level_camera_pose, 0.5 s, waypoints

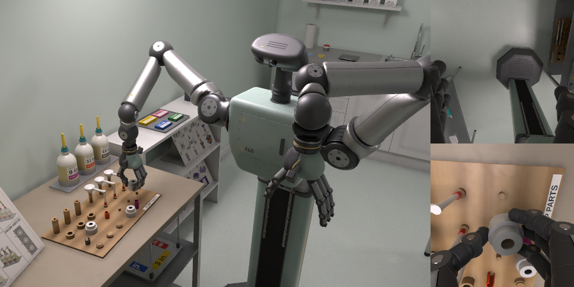R -300 864 1353, 2 100 -1, 97 -2 -23, 35, tips 0 -23 144, 23 16 145, 0 29 147, -23 18 145. L 218 520 758, 0 100 0, -83 0 56, 126, tips 0 76 145, 23 -74 147, 0 -74 147, -23 -74 147. Base. Camera 940, 2 44 90, 100 -5 0
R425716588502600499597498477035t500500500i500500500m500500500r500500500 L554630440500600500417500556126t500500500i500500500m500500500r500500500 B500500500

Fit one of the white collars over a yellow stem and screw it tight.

R402686619502600500600498503020t500518493i500496498m500479494r500492498 L555630440500600500417500556126
